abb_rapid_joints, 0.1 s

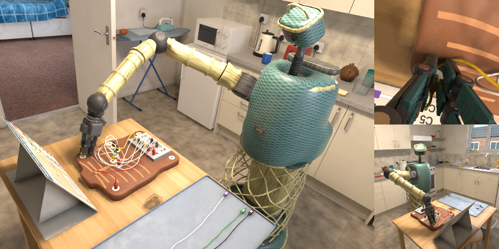R joints 121 50 38 88 -74 -49 22, 870 -446 64, 29 3 -96, -11 99 0, 11. Torso joints 513. Base. Camera 1241 535 846, -61 -60 -51, -75 65 12
MoveAbsJ [120.7,49.7,38.0,87.9,-74.1,-49.0,21.8], vmax, fine, tool0;
g_MoveTo 11.2;
Set_torso [513.0];
Set_base [0.0,0.0,0.0];

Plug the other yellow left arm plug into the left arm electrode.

MoveAbsJ [120.7,49.6,37.9,87.9,-74.0,-49.3,21.7], vmax, fine, tool0;
g_MoveTo 26.2;
